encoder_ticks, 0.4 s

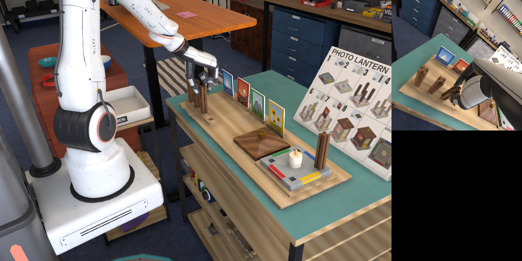R joints -37 13 119 -64 37 78, 558 273 133, 1 0 -100, 99 -15 1, 8, tips 22 46 177, 22 89 178, 9 61 105, -14 58 93, -30 56 84. Torso joints 529. Base. Camera -48 -730 688, 41 74 -54, 85 -53 -7
1629,2192,3398,1325,2473,2941,8,22,46,177,22,89,178,9,61,105,-14,58,93,-30,56,84,529,0,0,2048

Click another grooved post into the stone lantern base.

1629,2192,3398,1325,2473,2941,0,23,57,174,24,78,176,9,62,102,-14,58,90,-30,56,82,529,0,0,2048
